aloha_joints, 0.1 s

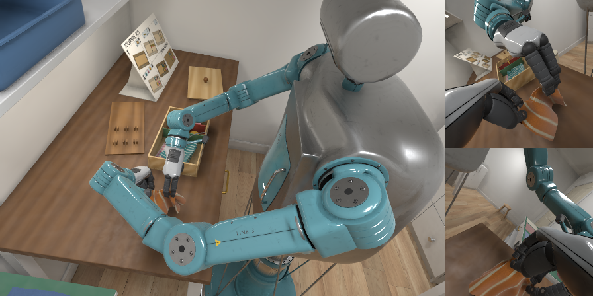R joints 40 27 -58 96 80 -55 -46, 394 6 129, 0 25 -97, 2 97 25, 1, tips 16 42 123, 21 57 125, 4 58 125. L joints 55 9 -57 56 82 -73 -55, 470 12 102, -21 -1 -98, -2 100 0, 0, tips 17 -44 122, 22 -58 125, 4 -57 124. Torso joints 403. Base. Camera 275 517 853, -1 -72 -70, -98 -12 14
[0.960, 0.161, -0.993, 0.969, 1.439, -1.280, -0.961, 0.00, 0.017, -0.044, 0.122, 0.022, -0.058, 0.125, 0.004, -0.057, 0.124, 0.706, 0.470, -1.008, 1.668, 1.390, -0.955, -0.807, 0.01, 0.016, 0.042, 0.123, 0.021, 0.057, 0.125, 0.004, 0.058, 0.125, 0.403, 0.000, 0.000, 0.000]

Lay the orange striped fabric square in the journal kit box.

[0.959, 0.161, -0.995, 0.973, 1.436, -1.278, -0.958, 0.25, 0.015, -0.024, 0.124, 0.021, -0.071, 0.125, 0.005, -0.070, 0.125, 0.706, 0.471, -1.008, 1.669, 1.390, -0.954, -0.807, 0.00, 0.018, 0.062, 0.113, 0.020, 0.043, 0.119, 0.004, 0.049, 0.122, 0.403, 0.000, 0.000, 0.000]
